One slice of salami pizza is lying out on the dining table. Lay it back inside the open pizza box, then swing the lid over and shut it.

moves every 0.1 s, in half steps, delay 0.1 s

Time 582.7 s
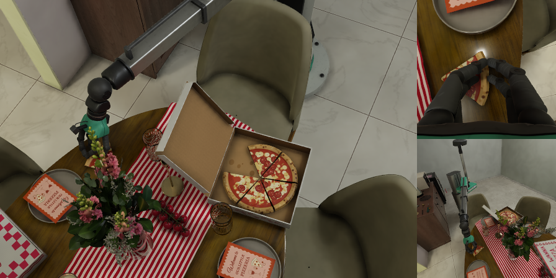C562 R387850425471586459426508567000t518495648i518507649m482508648r482476647e422797469

Rt500522487i500469481m500471482r500531487
Rt500528483i500462474m500465476r500538481
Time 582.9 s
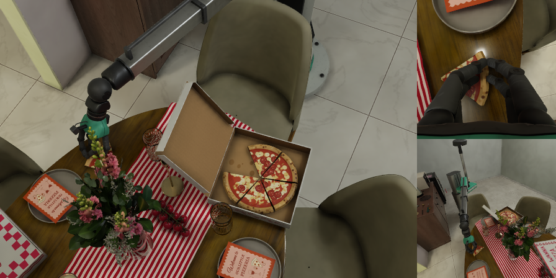C562 R387850425471587459426507567000t518496648i518507648m482504646r482480646e422797468

Rt500527483i500462474r500534482
R500502500502500498500m500471479r500533483
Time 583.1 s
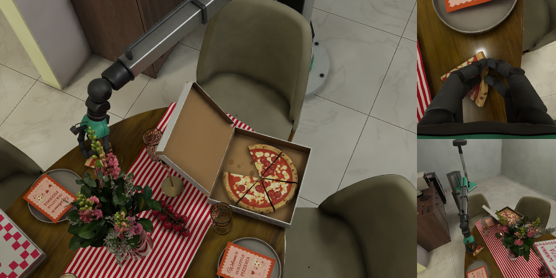C562 R387850425471587459426507567000t518497647i518507648m482501645r482483646e422797468

hold
Rr500532483
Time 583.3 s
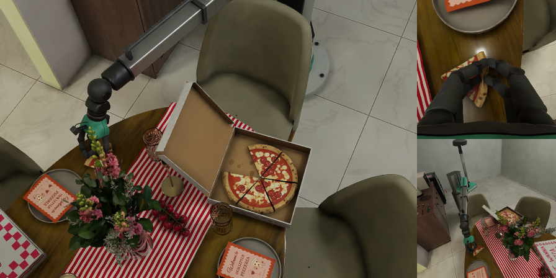C562 R387851425472587460426507567000t518497647i518507648m482500644r482483645e422797468

R500502500m500472480
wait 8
R498498500
R498488500e500488498
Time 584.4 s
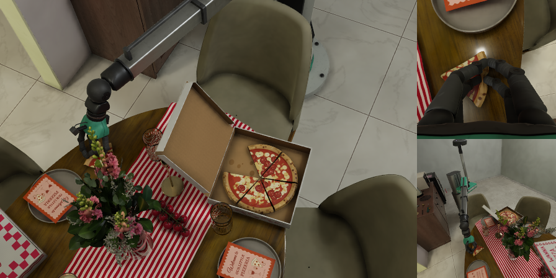C562 R387851425472587460426507567000t518497647i518507648m482500644r482483645e422797468

R500474500e500472498
R500458500e502462500
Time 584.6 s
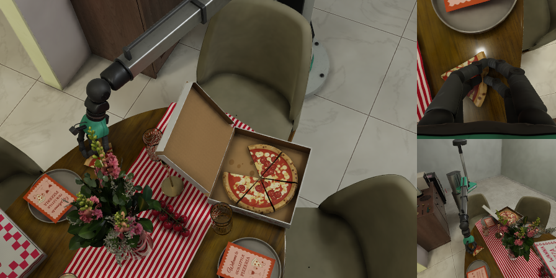C562 R387849425472587460426507567000t518497647i518507648m482500644r482483645e422794468

R500448500e504456503
R500442500e505456505
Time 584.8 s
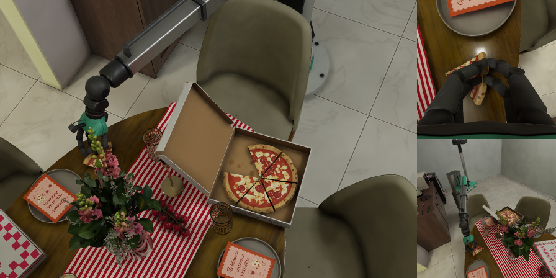C562 R387844425472587460426507567000t518497647i518507648m482500644r482483645e422789468

R500444500e503456505
R500448500e500456500
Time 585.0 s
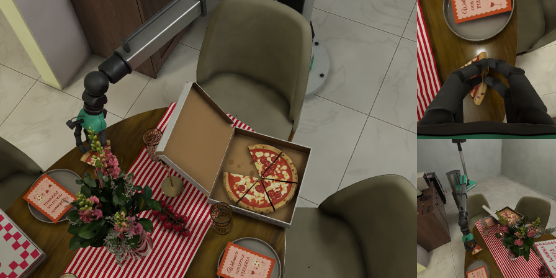C562 R387838425471586459426507567000t518497647i518507648m482500644r482483645e422784469

R500450500e500456500
R500448500e500458500
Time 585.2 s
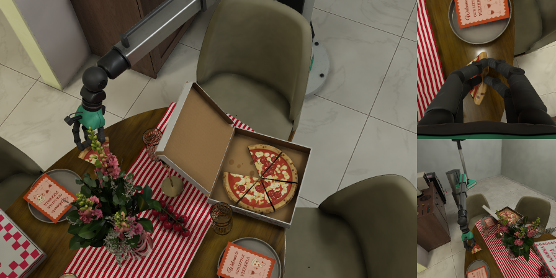C562 R387834425471586459426507567000t518497647i518507648m482500644r482483645e422779469

R500446500e502458500
R500448500e500458500
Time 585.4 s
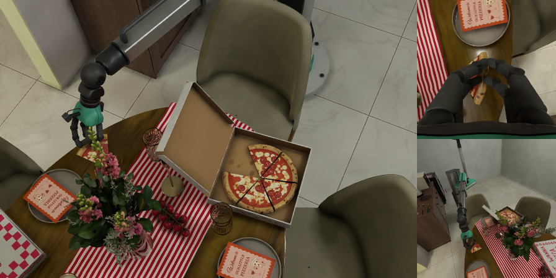C562 R387829425471586459426507567000t518497647i518507648m482500644r482483645e422774469

R500452500e498458498
R500460500e495456493
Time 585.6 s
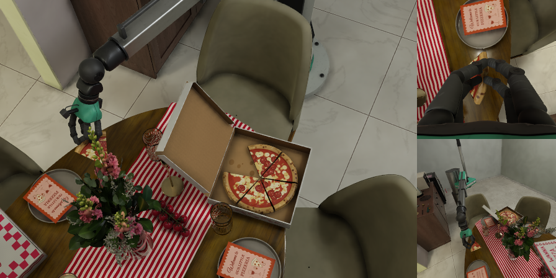C562 R387825425471586459426507567000t518497647i518507648m482500644r482483645e422772469

R500476500e495472495
hold
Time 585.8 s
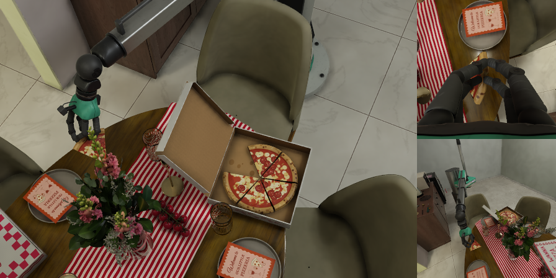C562 R387819425472587460426507567000t518497647i518507648m482500644r482483645e422766468

hold
hold
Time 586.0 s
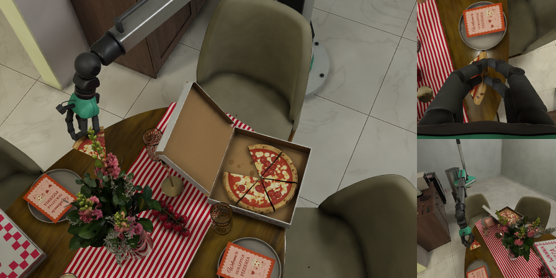C562 R387819425472587460426507567000t518497647i518507648m482500644r482483645e422766468

hold
hold
R514498513
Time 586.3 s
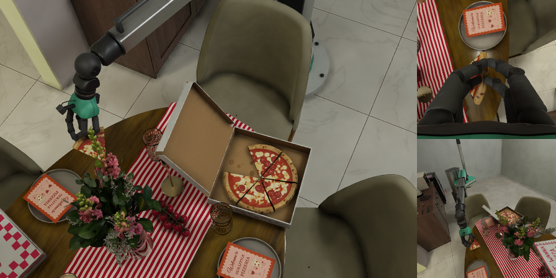C562 R387819425472587460426507567000t518497647i518507648m482500644r482483645e422766468

R529498528
R548498546500500502500
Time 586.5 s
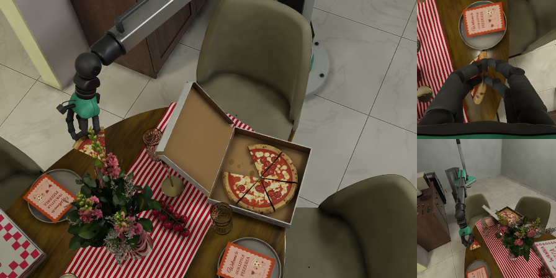C562 R388819426472587460426507567000t518497647i518507648m482500644r482483645e423766469

R564498558
R577498563498500502500
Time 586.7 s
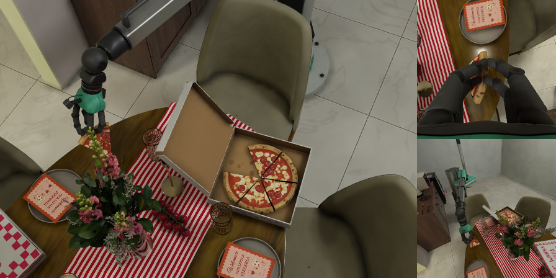C562 R395819433471587460426507567000t518497647i518507648m482500644r482483645e432766477

R583498562498498502500
R586498558500498502500
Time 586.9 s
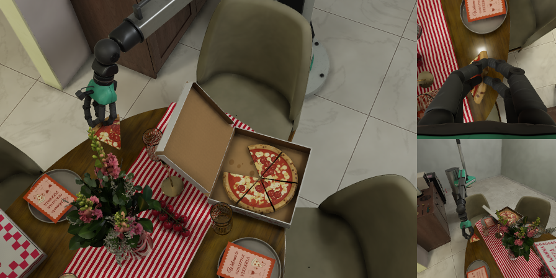C562 R404819440471586459426507567000t518497647i518507648m482500644r482483645e441766485

R591498555500500502500
R594500550500500502500
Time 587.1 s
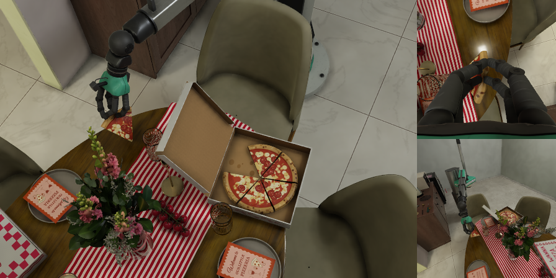C562 R413818446470586459426506566000t518497647i518507648m482500644r482483645e451766492

R595500546502500502500
R596500542502500502500
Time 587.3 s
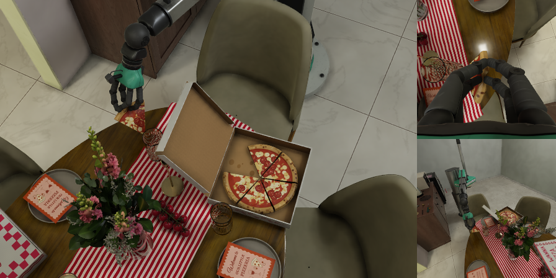C562 R424818452469586458426506566000t518497647i518507648m482500644r482483645e462766497

R596498540502498502500
R596498538502498502500
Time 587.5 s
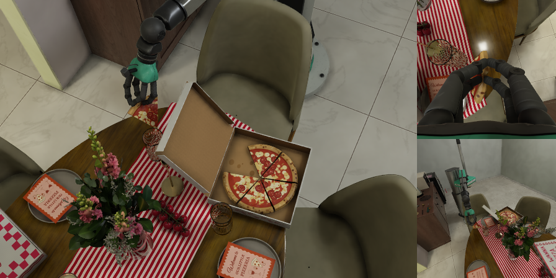C562 R434818456468585459425504566000t518497647i518507648m482500644r482483645e473766502

R599498534502498502500
R602498531502498502500
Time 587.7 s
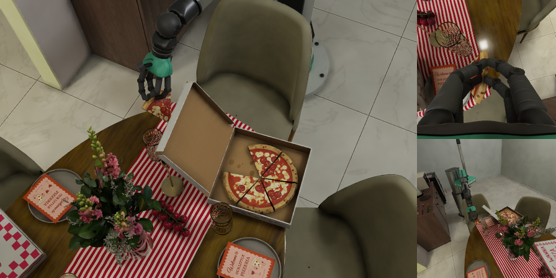C562 R445818461467585459425503566000t518497647i518507648m482500644r482483645e483766507

R600498529502498502500
R602500523502498502500
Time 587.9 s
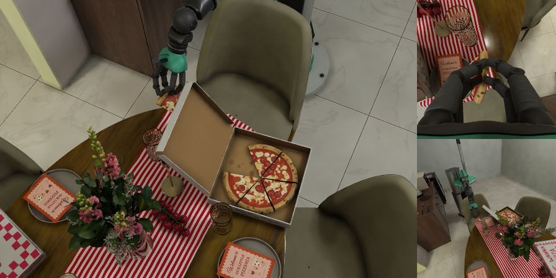C562 R456818464467585459424502565000t518497647i518507648m482500644r482483645e494766511

R603500517501496504500
R604500511501496504500
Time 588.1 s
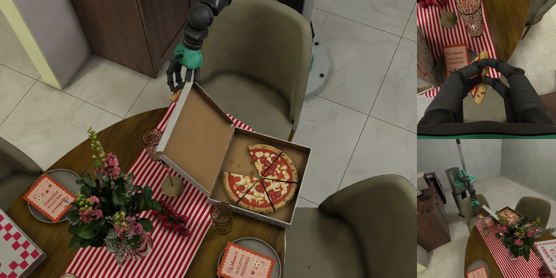C562 R468818466466585459424500565000t518497647i518507648m482500644r482483645e505766513

R603500505502494502500
R604498492502492502500
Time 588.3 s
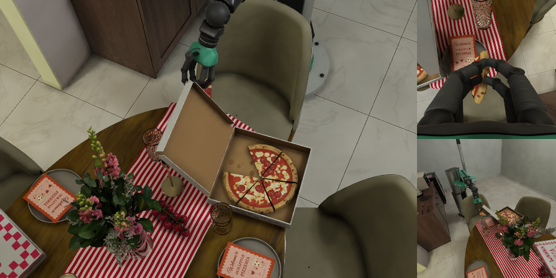C562 R479818467465584459423499563000t518497647i518507648m482500644r482483645e516766515

R604498482504492503500
R600500471504492503500
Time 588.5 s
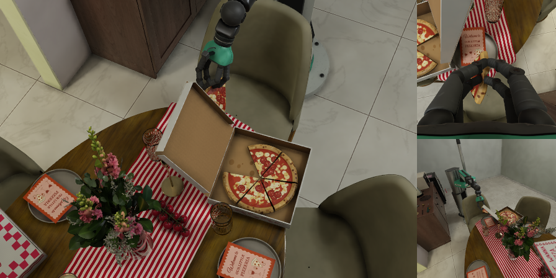C562 R491817466465584458421497561000t518497647i518507648m482500644r482483645e526766514

R594500460503490505500
R581500441503490505500
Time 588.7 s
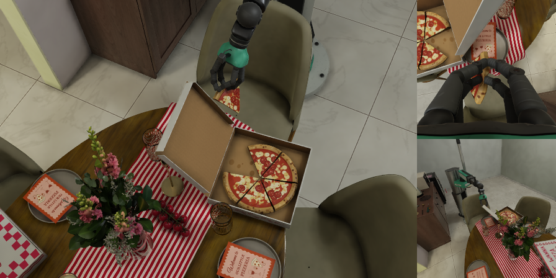C562 R502817463465584458419495558000t518497647i518507648m482500644r482483645e535766511

R565500423503492505500
R537500408502494502500
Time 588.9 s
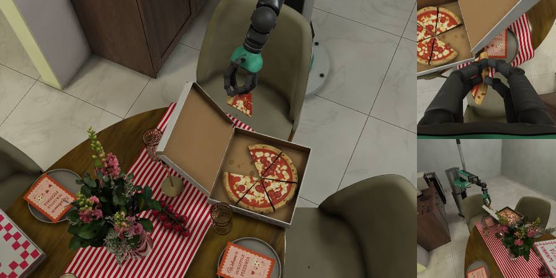C562 R510817456465584458417493555000t518497647i518507648m482500644r482483645e541766503

R514500399502496502500
R492500396502498502500
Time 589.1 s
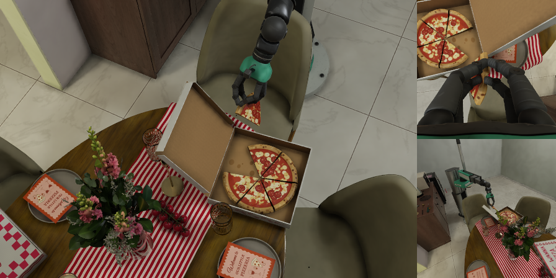C562 R514817445465584458416491554000t518497647i518507648m482500644r482483645e542766492

R480498398502500502500
R470498404502500502500
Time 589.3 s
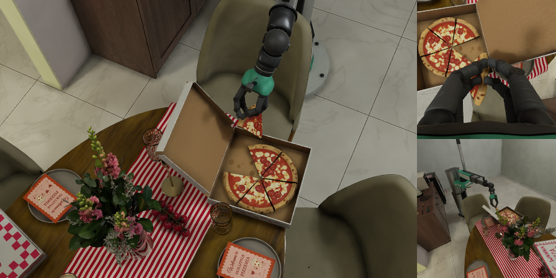C562 R512817434464584459416490553000t518497647i518507648m482500644r482483645e541766480

R466498416502500502500
R470498437
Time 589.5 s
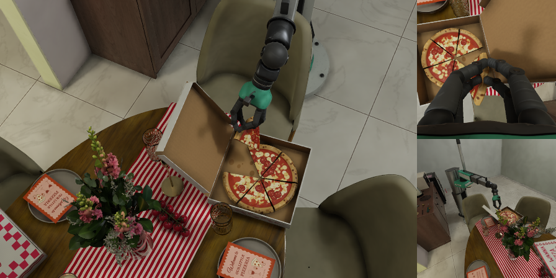C562 R509817423463584460416488553000t518497647i518507648m482500644r482483645e538766470

R478498457
R488498479
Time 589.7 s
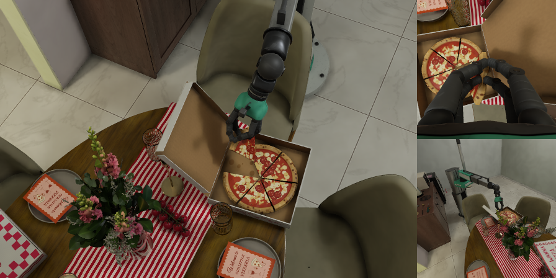C562 R506817417462583460416488553000t518497647i518507648m482500644r482483645e535766465

hold
R500498500
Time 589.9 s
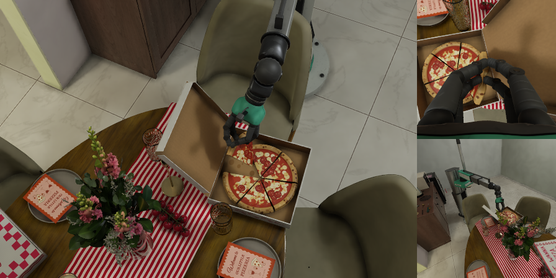C562 R505817415462583460416488553000t518497647i518507648m482500644r482483645e535766464

hold
hold
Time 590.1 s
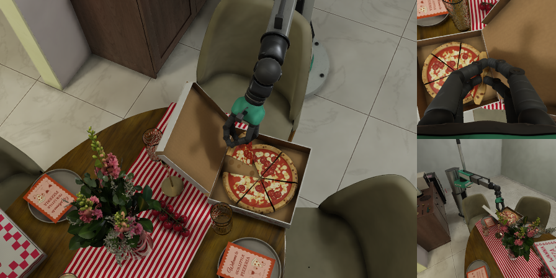C562 R505817415462583459416488553000t518497647i518507648m482500644r482483645e535766464

hold
R500500500
R500508500e502508500
R500520500e502522500
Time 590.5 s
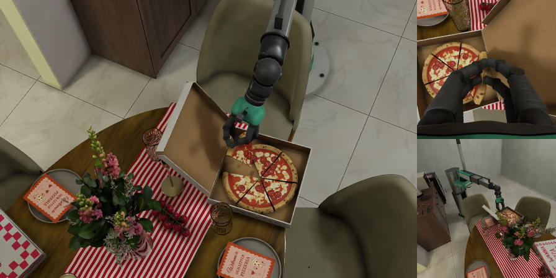C562 R505817415462583460416488553000t518497647i518507648m482500644r482483645e535766464

R500536500e500534498
R500548500e498542498
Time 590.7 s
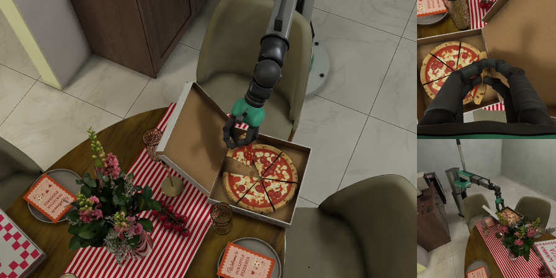C562 R505821415462583460416488553000t518497647i518507648m482500644r482483645e535770464

R500558500e497544493
R500556500e497544495
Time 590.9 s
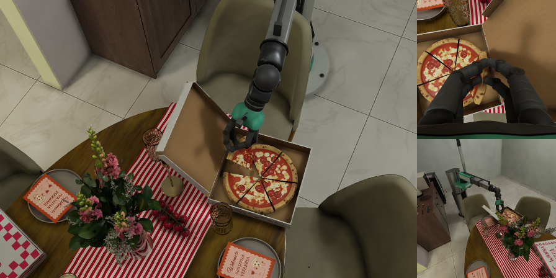C562 R505827415463584461416488553000t518497647i518507648m482500644r482483645e534775464

R500552500e500544498
R500552500e500542500
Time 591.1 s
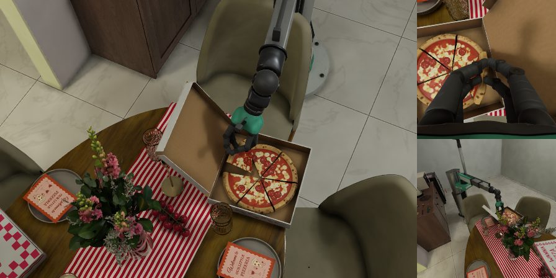C562 R505832415463584461416488553000t518497647i518507648m482500644r482483645e534780463

R500552500e500544498
R500552500e502542500
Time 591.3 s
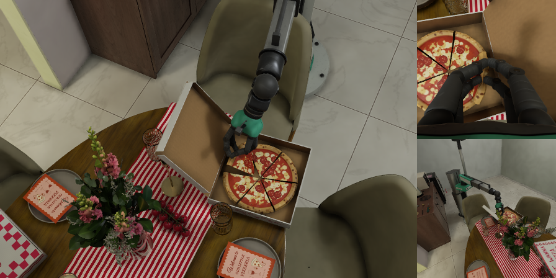C562 R505837415464584461416488553000t518497647i518507648m482500644r482484645e534785463

R500550500e502544500
R500546500e504542501
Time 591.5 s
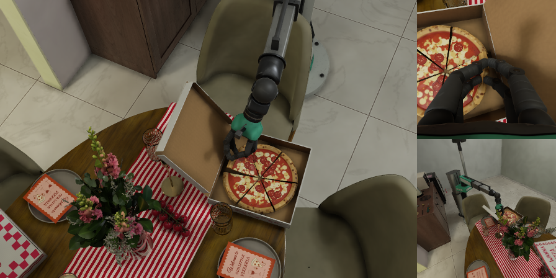C562 R505842415463584461416488553000t518497647i518507648m482500644r482484645e534790463

R500538500497500504500e507542506
R502522500e505526503
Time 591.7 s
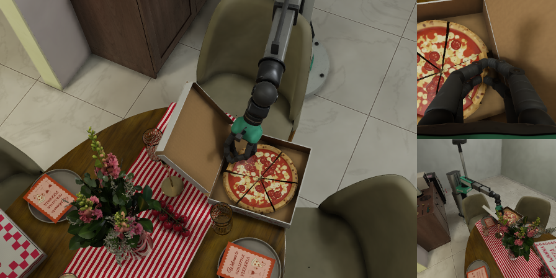C562 R505846415462583460416488553000t518497647i518507648m482500644r482484645e535795464

hold
hold
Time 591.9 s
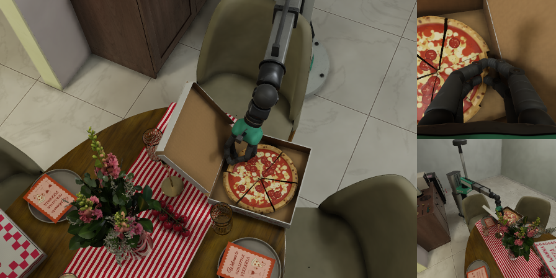C562 R505847415462583460416488553000t518497647i518507648m482500644r482484645e535796464

hold
hold
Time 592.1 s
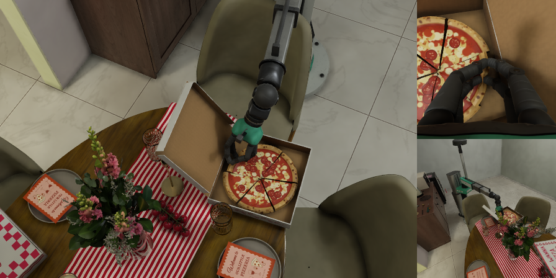C562 R505847415462583460416488553000t518497647i518507648m482500644r482484645e535796464

hold
R498504500507502504500
R496508497517502508500
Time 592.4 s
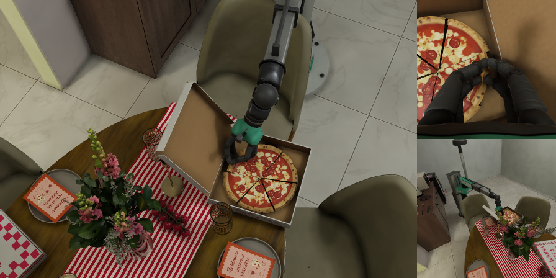C562 R505847415461584462417486553000t518497647i518507648m482500644r482484645e536796463

R495510495523504509500
R495508497527506509500
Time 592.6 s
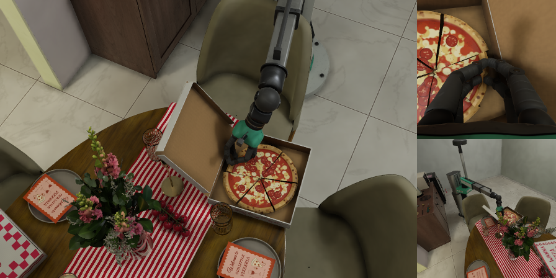C562 R505848415459585467417481553000t518497647i518507648m482500644r482484645e536796461

R494504499528506512500
R494502499526506511500
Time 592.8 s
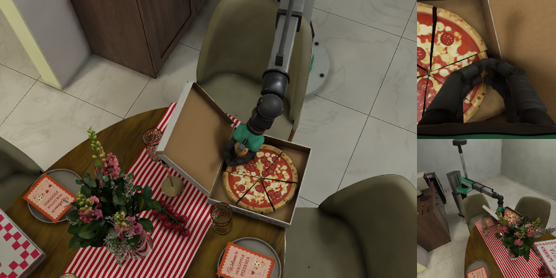C562 R504849415454586479420470552000t518497647i518507648m482500644r482484645e538796452

R494500501524506511500
R494496501520504510500
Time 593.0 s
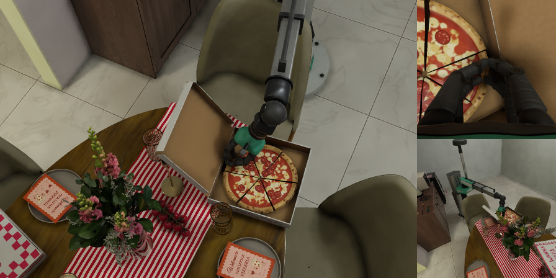C562 R504849415451586488422462551000t518497647i518507648m482500644r482484645e540796447

R496496501511502506500
R498498502504502503500
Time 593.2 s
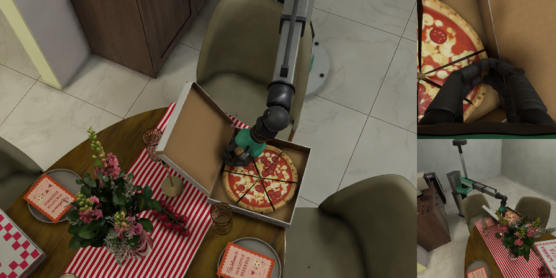C562 R503848415448585492424458550000t518497647i518507648m482500644r482484645e541796444

hold
hold
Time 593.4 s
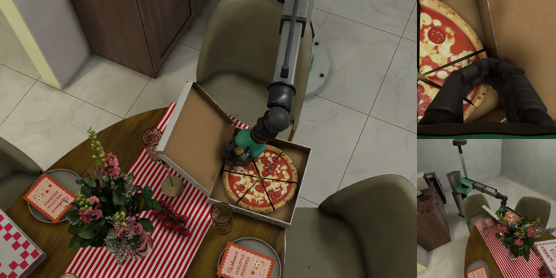C562 R503848415448585493424458550000t518497647i518507648m482500644r482484645e541796444

R500498498i500463475m500472481
R500498498498498502500t500516489i500473482m500482488r500523489
